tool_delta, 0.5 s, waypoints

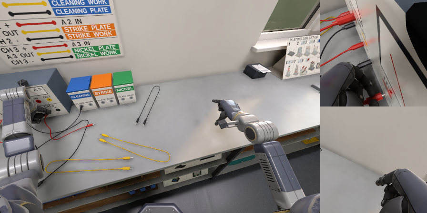R 276 473 422, -15 87 47, 0 -48 88, 72, tips 15 -12 123, 16 105 124, 6 44 74, -10 40 66, -21 39 60. L -625 543 460, 23 86 46, 91 -36 21, 0, tips 17 -36 106, 18 -57 108, 6 -45 63, -10 -43 56, -22 -42 51. Base. Head 0 46. Camera 581, 0 72 70, 100 0 0

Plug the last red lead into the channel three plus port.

R500500500501500500499t500500500i500500500m500500501r500500501l500500500 L510501502500502500501t504479486i505522483m500500500r500500500l500500500 B500500500 E500500
